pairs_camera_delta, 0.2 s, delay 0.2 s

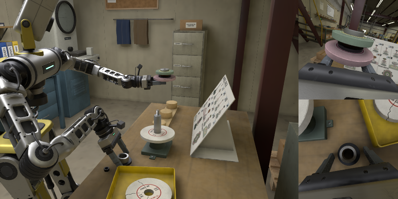R -106 235 949, 50 84 21, -15 32 -94, 90. L 82 -105 1326, 100 -3 -6, -4 32 -95, 69. Base. Camera 544, -1 -95 -32

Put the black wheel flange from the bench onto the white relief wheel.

R: position x=+0 y=+0 z=+0 rotation rx=+0.0 ry=+0.0 rz=+0.1 grip=-31 | L: position x=-1 y=-3 z=-2 rotation rx=+0.0 ry=+0.2 rz=-0.5 grip=-10 | base forward=+0 left=+0 turn_left=+0.0
